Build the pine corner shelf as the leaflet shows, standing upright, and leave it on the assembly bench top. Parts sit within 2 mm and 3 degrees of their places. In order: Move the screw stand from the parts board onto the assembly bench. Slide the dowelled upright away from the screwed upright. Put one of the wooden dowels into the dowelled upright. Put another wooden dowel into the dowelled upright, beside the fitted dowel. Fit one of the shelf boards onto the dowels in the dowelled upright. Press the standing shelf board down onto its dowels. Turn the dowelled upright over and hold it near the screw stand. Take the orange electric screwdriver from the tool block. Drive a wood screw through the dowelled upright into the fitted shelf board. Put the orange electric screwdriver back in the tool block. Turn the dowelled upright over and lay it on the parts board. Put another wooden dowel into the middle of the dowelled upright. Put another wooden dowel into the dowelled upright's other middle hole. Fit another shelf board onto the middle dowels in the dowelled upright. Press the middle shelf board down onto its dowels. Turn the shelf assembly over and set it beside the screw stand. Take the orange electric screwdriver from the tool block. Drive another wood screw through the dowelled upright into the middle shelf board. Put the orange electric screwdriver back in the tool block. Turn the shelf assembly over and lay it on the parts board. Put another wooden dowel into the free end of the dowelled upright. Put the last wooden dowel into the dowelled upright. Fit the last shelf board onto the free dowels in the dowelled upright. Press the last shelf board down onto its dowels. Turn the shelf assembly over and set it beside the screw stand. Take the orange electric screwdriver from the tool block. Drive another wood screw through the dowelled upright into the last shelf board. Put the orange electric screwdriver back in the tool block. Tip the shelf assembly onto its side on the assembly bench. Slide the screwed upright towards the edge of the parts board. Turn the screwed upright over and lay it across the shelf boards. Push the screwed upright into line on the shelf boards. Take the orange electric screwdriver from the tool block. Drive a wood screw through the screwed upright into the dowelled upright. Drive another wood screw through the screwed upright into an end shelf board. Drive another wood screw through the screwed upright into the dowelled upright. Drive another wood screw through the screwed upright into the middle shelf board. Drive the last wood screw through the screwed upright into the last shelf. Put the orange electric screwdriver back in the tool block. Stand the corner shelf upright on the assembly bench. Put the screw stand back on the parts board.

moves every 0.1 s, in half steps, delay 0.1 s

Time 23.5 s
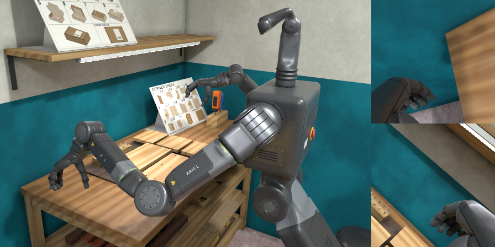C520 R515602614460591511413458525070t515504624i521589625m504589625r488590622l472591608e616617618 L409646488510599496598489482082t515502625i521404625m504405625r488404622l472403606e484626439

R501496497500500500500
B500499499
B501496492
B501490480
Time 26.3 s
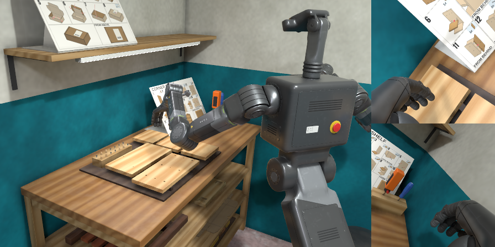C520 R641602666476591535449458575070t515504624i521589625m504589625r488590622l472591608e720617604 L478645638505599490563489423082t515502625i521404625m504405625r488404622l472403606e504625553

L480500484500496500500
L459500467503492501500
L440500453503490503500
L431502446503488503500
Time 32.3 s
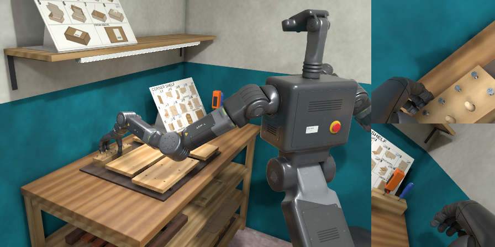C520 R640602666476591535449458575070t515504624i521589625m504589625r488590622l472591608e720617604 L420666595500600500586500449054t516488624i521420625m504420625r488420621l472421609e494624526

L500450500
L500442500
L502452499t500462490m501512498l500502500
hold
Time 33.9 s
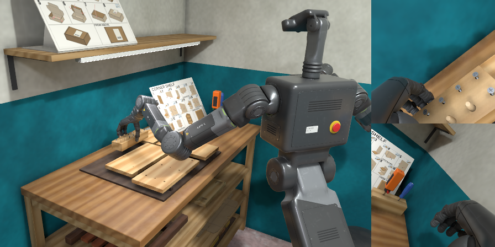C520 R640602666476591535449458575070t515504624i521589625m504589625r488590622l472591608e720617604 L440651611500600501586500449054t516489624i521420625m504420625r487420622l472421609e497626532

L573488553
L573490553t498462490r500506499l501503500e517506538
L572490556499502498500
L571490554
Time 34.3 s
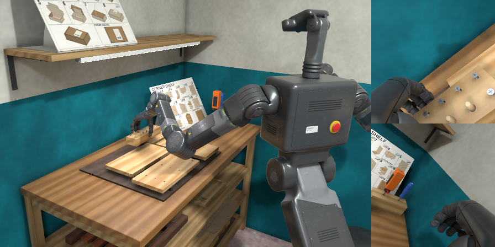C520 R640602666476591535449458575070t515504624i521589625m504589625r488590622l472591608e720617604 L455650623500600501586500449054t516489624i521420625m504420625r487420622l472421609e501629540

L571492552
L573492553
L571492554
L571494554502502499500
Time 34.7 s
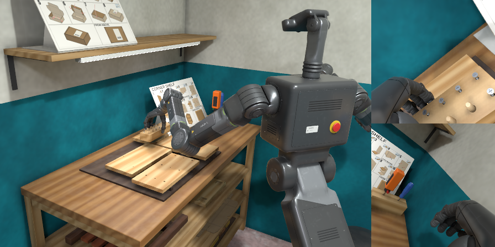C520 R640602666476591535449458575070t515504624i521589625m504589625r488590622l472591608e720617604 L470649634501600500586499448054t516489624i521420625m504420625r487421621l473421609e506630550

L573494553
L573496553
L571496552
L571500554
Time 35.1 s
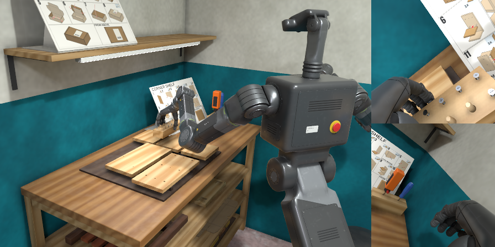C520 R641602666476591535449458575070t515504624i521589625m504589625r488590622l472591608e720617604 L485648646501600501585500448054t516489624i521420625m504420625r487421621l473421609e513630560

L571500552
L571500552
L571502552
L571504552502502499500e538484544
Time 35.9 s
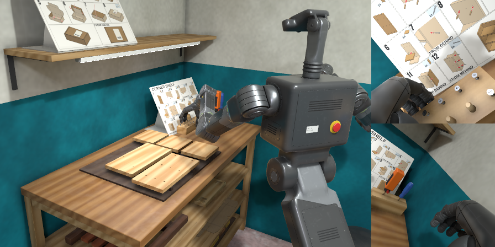C520 R641602666476591534449458575070t515504624i521589625m504589625r488590622l472591608e720617604 L515652669501600501585500447054t516489624i521420625m504420625r487421621l473421609e531626579

L557534544
L539548527
L519554512
L503548501
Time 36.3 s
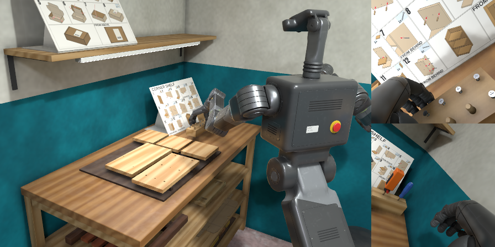C520 R641602666476591534449458575070t515504624i521589625m504589625r488590622l472591608e720617604 L527660679501600501585500447054t514489624i521421625m504420625r488420621l472421609e541622586

L499534498
L499514496t500461490r501505500
hold
hold
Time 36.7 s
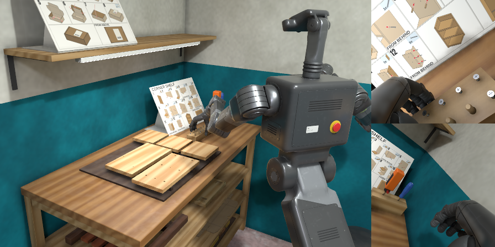C520 R641602666476591535449458575070t515504624i521589625m504589625r488590622l472591608e720617604 L527668679501600501585500447054t514489624i521421625m504420625r488420621l472421609e543623585

hold
L499498496
L496498495
hold
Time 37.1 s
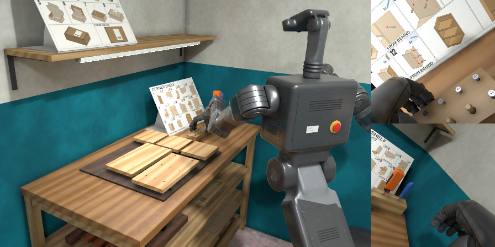C520 R641602666476591534449458575070t515504624i521589625m504589625r488590622l472591608e720617604 L527668679501600502585500447054t514489624i521421625m504420625r488420622l472421609e543623585

hold
hold
Rt500496500i500505500m500505500r500505500l500504498 Lt500478497i500511499m500506499r500503500l500502500
Rt500494500i500506500m500506500r500506500l500505498 Lt500498500i500501500m500501500r500501500l500501500
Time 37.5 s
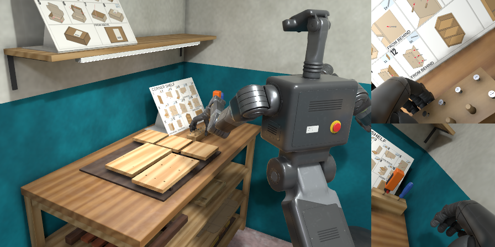C520 R641602666476591535449458575070t515504624i521589625m504589625r488590622l472591608e720617604 L527668679501600501585500447054t514489624i521421625m504420625r488420622l473421609e543624585

Lt500501500i500499500m500499500r500499500l500499500
R497500497 Lt500501500i500498500m500498500r500498500l500498500
Rm500501500 Lt500501500i500498500m500497500r500497500l500497500
R497500497500498500500 L499496496t500501500i500497500m500497500r500497500l500497500
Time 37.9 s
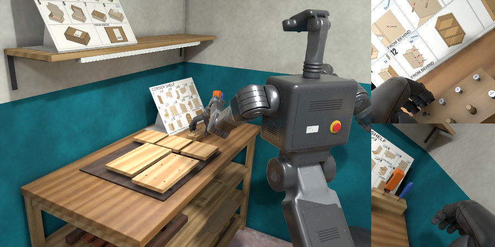C520 R641602666476591535449458575082t514498624i521595625m504595625r488596622l472596607e720617604 L527668679501600501585500447059t515492624i521419625m504419625r488419622l473420609e543624585

Lt500506499i500493500m500493500r500492500l500490500
R497500499500498500500 L497494499t500509500i500488500m500488500r500488500l500490499
R490512501500492500500 L499478498t500509500i500489500m500489500r500488500l500491498
R478526503499484498500 L499456498500502500500r500493500l500494498
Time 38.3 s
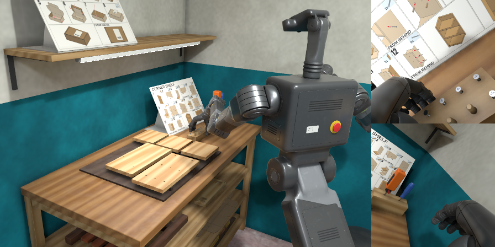C520 R640602666476591534448458575082t514498624i521595625m504595625r488596622l472596606e720617604 L527668678501600501585500447071t515497624i521412626m504411625r488411622l472409609e543624585

R466542505499474498500 L499434498500504500500t500501500
R458552508499468498500 L503422497499506498500
R455560509499464496500 L527426493494516496500
R453562510499464496500 L553440488492526494500e498490507
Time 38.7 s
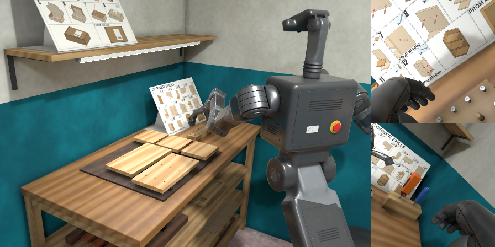C520 R634611668472591529436460565082t514498624i521595625m504595625r488596622l472596606e718620603 L527656678502600501583499445083t515502624i521405625m504405625r488404622l472404607e541622586

R453562510499464498500 L575464485492530494500
R453562510499462498500 L585482483492530494500e509502501
R453560510499462498500 L591498481491530492500e509502501
R453562510499464498500 L589502482491532492500e503498503
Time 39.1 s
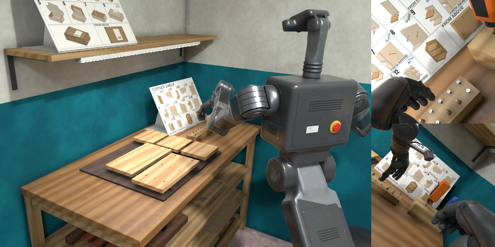C520 R624625670467592519420462546082t514498624i521595625m504595625r488596622l472596606e712624606 L542648676505600495570493429082t515502624i521405625m504405625r488404622l472404606e542621586

R451562511499464498500 L589510482491532492500e504496505
R450562509501462496500 L589508482492530494500e503490508
R455556509501464496500 L581508483492526494500e503488509
R460552507499468498500 L571506486494524494500e501484510
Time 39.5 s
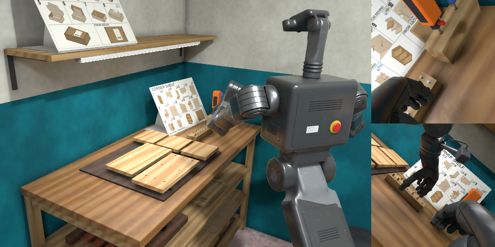C520 R614639672465593509410464523082t514498624i521595625m504595625r488596622l472596606e702627611 L561649672507599487553485416082t515502624i521405625m504405625r488404622l472404606e543621587

R468542505499476498500 L557504489494520494500e499482511
R474530505501482497500 L543500490496516495500e498482511
R485516501501490497500 L523498492
R493502498500496500500 L507496496
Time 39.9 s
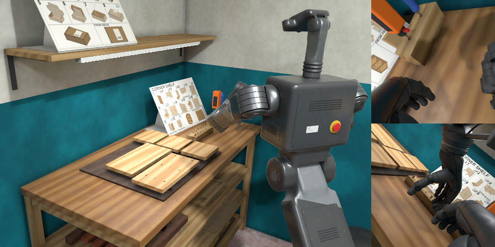C520 R607648674466594502406466505082t514498624i521595625m504595625r488596622l472596606e692628615 L574651670508598481539480410082t515502624i521405625m504405625r488404622l472404606e542617589

hold
hold
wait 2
R500498500
hold
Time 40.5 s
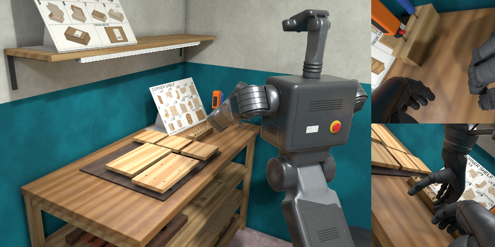C520 R606649674466594501406465504082t514498624i521595625m504595625r488596622l472596606e691628616 L575651670508598481538479410082t515502624i521405625m504405625r488404622l472404606e542617589

hold
hold
B499502503
B496507512
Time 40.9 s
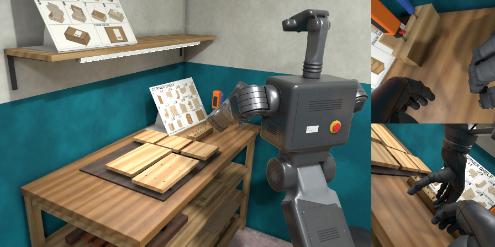C520 R606649674466594501406466504082t514498624i521595625m504595625r488596622l472596606e691628616 L575651669508598481538479410082t515502624i521405625m504405625r488404622l472404606e542617589

B492515525
R494496494 L494496494500500500500 B488522538
B483529550
B480535559
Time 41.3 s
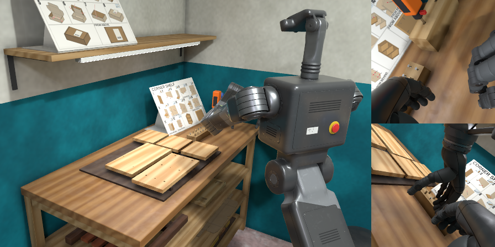C520 R589649667465594498406465496082t514498624i521595625m504595625r488596622l472596606e681628616 L559651660509598481545479413082t515502624i521405625m504405625r488404622l472404606e534617579

B477539567
B475542572
B473544576
B473544577
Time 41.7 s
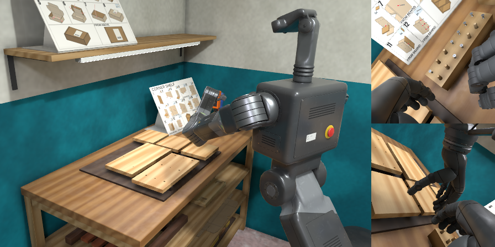C520 R551649644467594491409466477082t514498624i521595625m504595625r488596622l472596606e653628613 L522651630513598484562479424082t515502624i521405625m504405625r488404622l472404606e516617548

B474543576
B475541573
B478538565
B480534559
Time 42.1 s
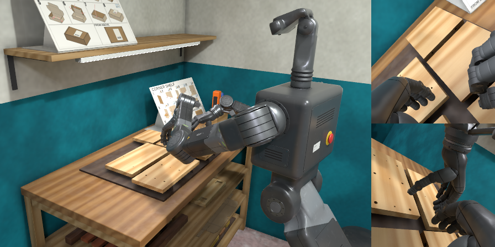C520 R516649610470594484416466457082t514498624i521595625m504595625r488596622l472596606e622628602 L491651590517598487577479440082t515502624i521405625m504405625r488404622l472404606e503617509

B484528548
B488520536
B492513523
B497506511
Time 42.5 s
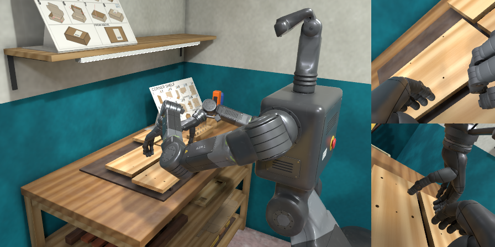C520 R499649586472594481423466447082t514498624i521595625m504595625r488596622l472596606e603628591 L476651563518598490584479450082t515502624i521405625m504405625r488404622l472404606e499617482

hold
hold
hold
hold
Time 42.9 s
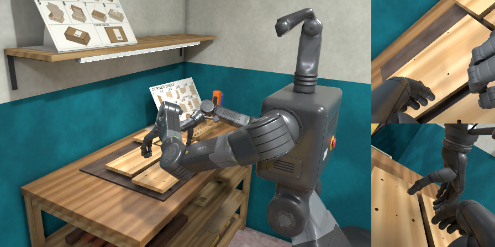C520 R498649586472594480423466446082t514498624i521595625m504595625r488596622l472596606e600628590 L476651563518598489585479451082t515502624i521405625m504405625r488404622l472404606e499617478

hold
hold
hold
hold
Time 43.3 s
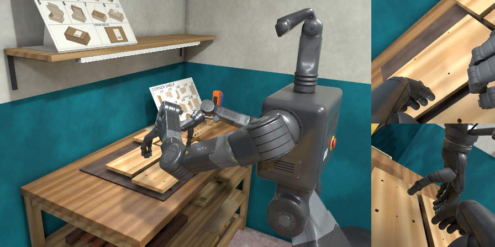C520 R498649585472594480423466446082t514498624i521595625m504595625r488596622l472596606e600628590 L476651562518598490585479451082t515502624i521405625m504405625r488404622l472404606e498617478

hold
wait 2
Rt501498500i499503500m500489499r500494500l500499500
Rt501495500i497507500m500464485r500471494l502483504
Rt500492499i495509499m501454465r501450472l506455495
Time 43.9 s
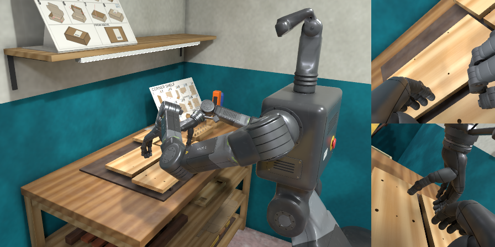C520 R498649585472594480423466446082t515497624i521596625m504593625r488595622l472596607e600628590 L476651562518598490585479451082t515502624i521405625m504405625r488404622l472404606e498617478

Rt500492499i495507499m502463454r502454453l507444470
Rm502483465r501474453l504462452
Rr501492474l501488460
Rm501499494r501499493l499502481
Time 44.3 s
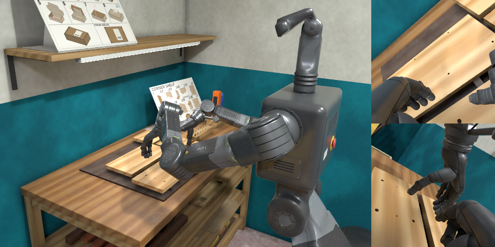C520 R498649585472594480423466446071t515488623i515605624m506545580r489541577l479537580e600628590 L476651562518598490585479451082t515502624i521405625m504405625r488404622l472404606e498617478

Rr501500498l500502495
Rm500500499r500500498
R504502501t500510501i500494501r500501496l501500498 L504502501t500494500i500505500m500505500r499503499l500502501
R512510504t500515501i500489501 L509510508e502496506
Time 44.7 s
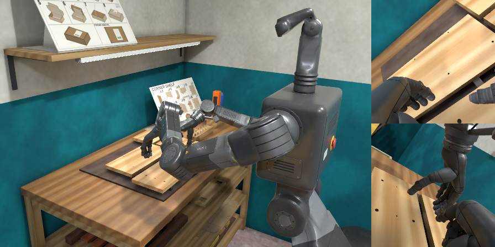C520 R498649585472594480423466446071t515488623i515604624m506544575r490539568l478540561e600628590 L476651562518598490585479451082t515502624i521405625m504405625r488404622l472404606e498617478

R512518504t500514501i500488501 L510518509i500505500m500505500r500504500l500502501e501496504
R507522502t500505500i500492499 L506520504t500494500m500502500r500503500l500504501e497498499
R501518497t500503500i500498499 L501516497t501485500i499507500m500504500r500503500l500503501e497500497
Rt500505500i500499500 Lt500500501i500501500m500501500
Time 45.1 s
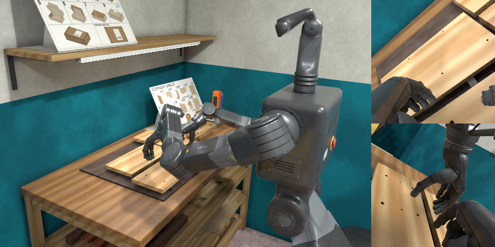C520 R500653586472594480423466446050t515502624i515590625m506544575r490540566l479539560e602630589 L477655564518598489585479451069t515494624i521411625m504410625r487409622l473408608e499617479

Rt500502500i500499500 Lt500504500i500499500
L501498497
hold
R501506497502502499500 L501506497500502500500
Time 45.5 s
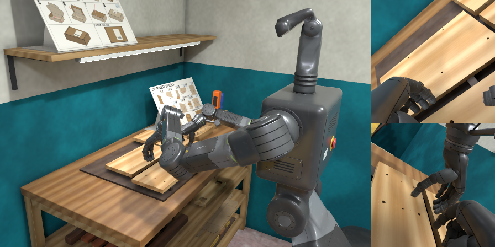C520 R499654586472594480423466446046t515505624i515589625m506544575r490540566l479539560e602630589 L477655564518598490585479451069t515495624i521411625m504411625r487410621l472408608e498617479

R501524497 L501520497
R500534494 L501530497
R497532486 L503532497
R499520477 L508524493
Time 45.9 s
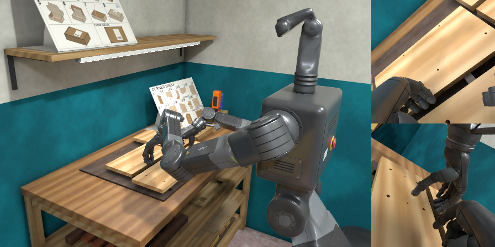C520 R499659586472594481423466447047t515505624i515589625m506544575r490540566l479539560e602631588 L477660564518598489584479450070t515496624i521411625m504411625r487410621l472408608e499618478

R505510465 L519512487
R508500457 L527508480m500498500
R508498455 L530506477
R510498454 L533498478
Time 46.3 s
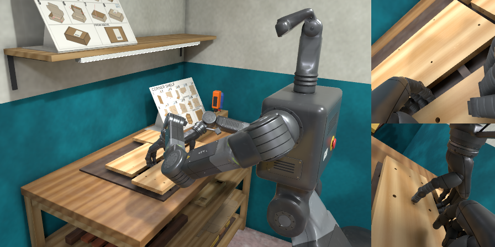C520 R500662579472594481423466447049t514502624i515589625m506544575r490540566l479539560e604634586 L481663561517598490584480450071t515496624i521410625m504410625r487410621l472408608e500622476

R510496454t501503500 L531496481
R511498458 L530498481
R510498461t501504501 L528498482
R507498470 L521498487i500502500
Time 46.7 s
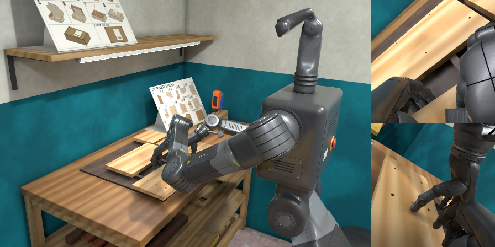C520 R503662570472594481422466447049t515503624i515589625m506544575r490540566l479539560e608636584 L487663558518598490584479450071t515496624i521410625m504409625r487410621l472408608e501625473

Rt500504501 Lm500502500
Rt500504500 Li500501500
hold
Rt500504500
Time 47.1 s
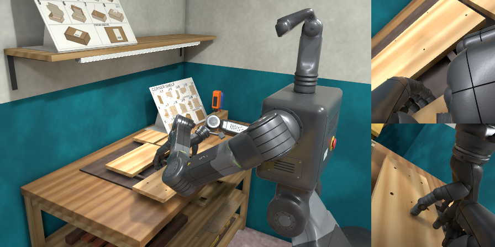C520 R503662568472594481422466447047t515504625i515589625m506544575r490540566l479539560e609637583 L489663557518598489584479450070t515496624i521411625m504410625r487410621l472408608e501627471

hold
hold
Rt500502500
Rt500501500 Lm499501500
R502488499t500499500i500495500 L499488498
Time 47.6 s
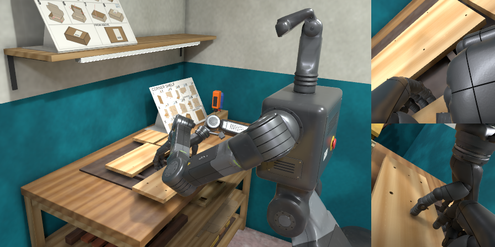C520 R503662568472594481423466447045t515506625i515589625m506544575r490540566l479539560e609637583 L489663557518598489584479450070t515496624i521411625m504411625r487410621l472408608e501626471

R503464501t500498500i500489500 L496468499
R507442514501506497500i500488500 L496452499503504501500m501500500e484478501
R510434537500518494500i500488500 L496448495506514504500
R514436561501528491500t500499500i500488500 L495450487509522508500
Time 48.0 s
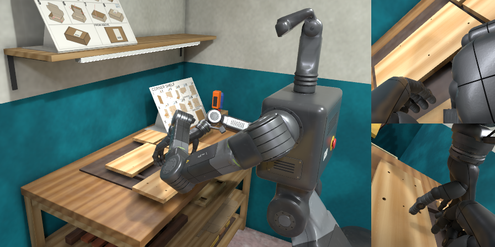C520 R504654570473594482420467449041t515505625i515578625m506544575r490540566l479539560e609635585 L488656557517598490583480448070t515496624i521411625m504411625r487410621l472408608e499624472

R516450577501532491500t500499500i500488500 L498456475511526507500
R518460589501534489500t500505500i500496499 L499458466513528506500
R517470593501534489500t501526498i503481494m500500498r500500498l500500498 L499464460513528508500
R518474595501534489500t500503500i500496500m499500500r500500501l500499500 L500470456513528508500
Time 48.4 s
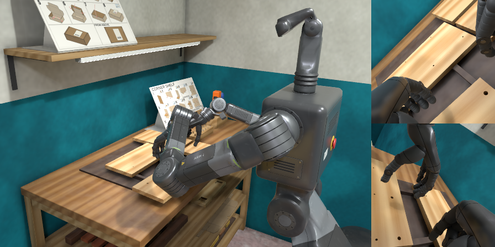C520 R507644588476596488409473469033t515507625i515567625m506544574r490540566l479539560e612628592 L488647552510599496572490432070t515496624i521411625m504411625r487410621l472408608e494623464

R519482597501534489500t500502500i499500502m500500501r500500501 L503474453513528506500
R517484600501534489500t499499500i498506503m500500501r500500501l500500501 L504476450513528506500
R517490598501534489500t500510500 L503478448513528506500
R517492598502534489500t500514500 L503482448513528506500
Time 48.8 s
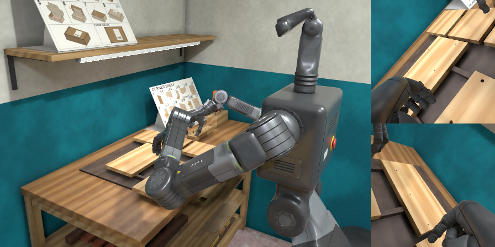C520 R511641609481598493402481493023t515515625i515563626m506544575r490540566l479539560e614623596 L488642543504600504557501418070t515496624i521411625m504411625r487410621l472408608e490625450

R517496598502534489500t501511498i502491497 L503482448513528508500
R517498598502534489500t503530490i506471487m500500497r500500497l500500498 L503484448511528509500
R517502600502534489500t500503500i500502500m500500499r499500500l501500500 L503484446511528507500
R517508600501534489500t500507499i500498500r500500499 L503484446513528506500
